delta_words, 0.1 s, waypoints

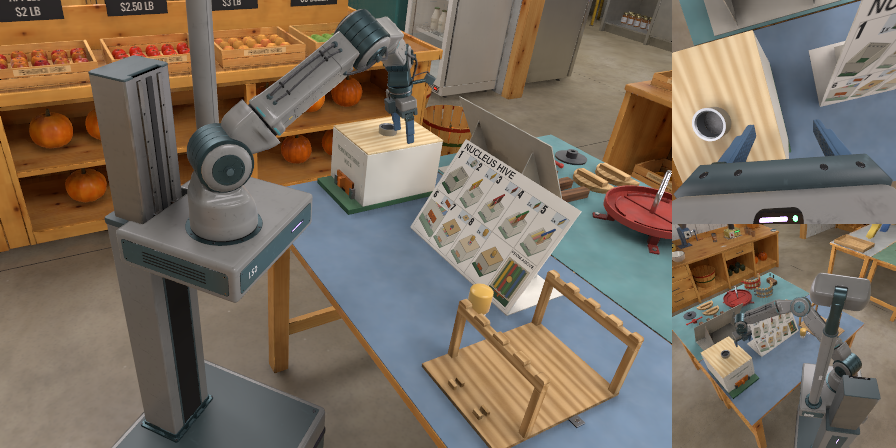R 232 653 1517, 19 98 7, 32 0 -95, 82. Base. Camera 1668, 3 54 84, 100 -5 0

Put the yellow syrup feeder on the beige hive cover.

R right 19 down 3 near 78 tipleft 1 B500500500
